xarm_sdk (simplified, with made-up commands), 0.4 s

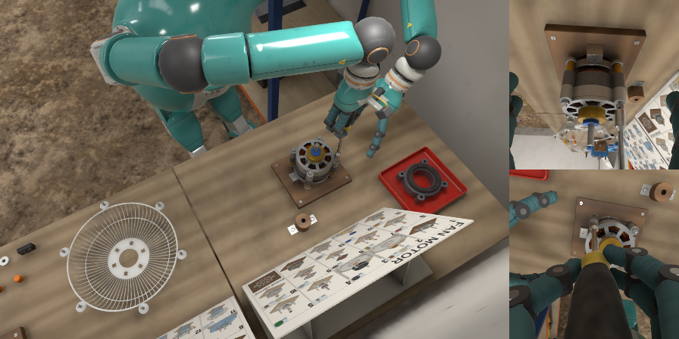R 541 27 255, 0 1 -100, -3 -100 -1, 15, tips 0 -17 145, 12 15 146, -12 16 146. L 527 108 134, -13 -56 -82, 97 -24 1, 126, tips 0 75 146, 12 -74 147, -12 -74 147. Base. Camera 762 -419 930, -36 30 -88, 68 73 -3
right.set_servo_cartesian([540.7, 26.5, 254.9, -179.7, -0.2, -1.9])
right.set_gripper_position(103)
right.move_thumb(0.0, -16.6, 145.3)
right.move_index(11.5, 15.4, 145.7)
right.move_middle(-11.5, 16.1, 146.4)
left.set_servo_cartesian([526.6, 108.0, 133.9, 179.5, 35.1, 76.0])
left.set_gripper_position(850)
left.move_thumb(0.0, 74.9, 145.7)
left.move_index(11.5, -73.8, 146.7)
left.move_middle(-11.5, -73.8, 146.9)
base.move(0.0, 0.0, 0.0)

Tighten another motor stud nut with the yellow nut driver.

right.set_servo_cartesian([543.3, 23.0, 254.8, -179.7, -0.2, 52.6])
right.set_gripper_position(3)
right.move_thumb(0.0, 1.5, 137.3)
right.move_index(11.5, 0.6, 139.8)
right.move_middle(-11.5, 2.1, 141.1)
left.set_servo_cartesian([526.7, 108.0, 133.6, 179.5, 35.1, 76.0])
left.move_thumb(0.0, 75.6, 145.8)
left.move_index(11.5, -72.8, 146.4)
left.move_middle(-11.5, -72.9, 146.5)
base.move(0.0, -0.1, 0.0)
